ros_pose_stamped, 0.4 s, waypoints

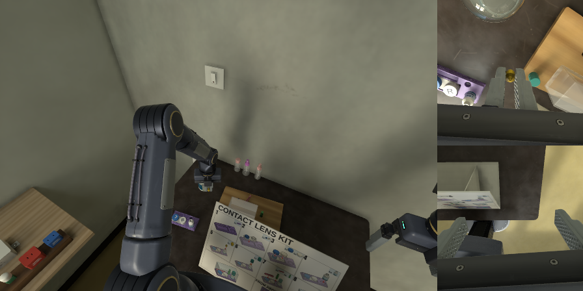R 338 -277 1120, 0 0 -100, 0 -100 0, 110. L 497 282 832, 0 0 -100, 44 -90 0, 11. Base. Camera 48 33 1590, 66 29 -69, 40 -91 0
right_pose: {position: {x: 0.3376, y: -0.2771, z: 1.1204}, orientation: {x: 1.000, y: 0.000, z: -0.001, w: 0.000}}
right_gripper: {position: 0.1100}
left_pose: {position: {x: 0.4971, y: 0.2816, z: 0.8319}, orientation: {x: -0.974, y: -0.227, z: -0.001, w: 0.000}}
left_gripper: {position: 0.0111}
base: {forward: 0.0000, left: 0.0000, turn_left: 0.000}

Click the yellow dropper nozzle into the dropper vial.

right_pose: {position: {x: 0.3374, y: -0.2772, z: 1.1204}, orientation: {x: 1.000, y: 0.000, z: -0.001, w: 0.000}}
left_pose: {position: {x: 0.3817, y: 0.3026, z: 0.8207}, orientation: {x: -0.974, y: -0.227, z: 0.000, w: 0.001}}
left_gripper: {position: 0.0001}
base: {forward: 0.0001, left: -0.0001, turn_left: 0.000}
